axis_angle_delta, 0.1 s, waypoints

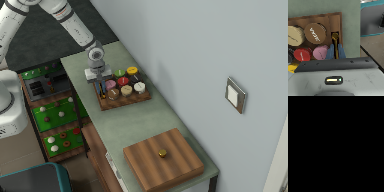R 511 -6 40, 1 0 -100, -100 4 -1, 14. Base. Camera 319 -1281 1186, 22 70 -68, 94 -33 -4

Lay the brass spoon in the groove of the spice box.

position: 0.0 0.0 1.5; rotation: -0.74 0.66 0.10 0.4; gripper: 1.4
base: 0.0 0.0 0.0
